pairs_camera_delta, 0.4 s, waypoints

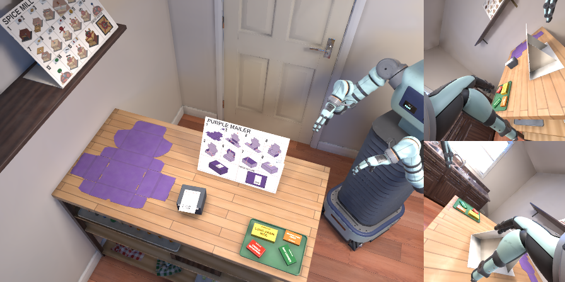R 519 -69 1674, -19 78 60, -69 33 -64, 81, tips 13 -10 103, 18 89 104, 3 90 105. L 648 129 1516, -30 64 71, 91 -2 40, 81, tips 13 10 103, 18 -89 104, 3 -90 105. Base. Camera 2446, -3 -62 -79

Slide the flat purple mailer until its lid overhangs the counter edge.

R: position x=+0 y=+1 z=+0 rotation rx=+0.1 ry=-0.1 rz=+0.0 thumb thumb_x=+0 thumb_y=+0 thumb_z=+0 index index_x=+0 index_y=+0 index_z=+0 middle middle_x=+0 middle_y=+0 middle_z=+0 | L: position x=+0 y=+1 z=+0 rotation rx=+0.1 ry=+0.0 rz=+0.0 | base forward=-8 left=-57 turn_left=+3.9
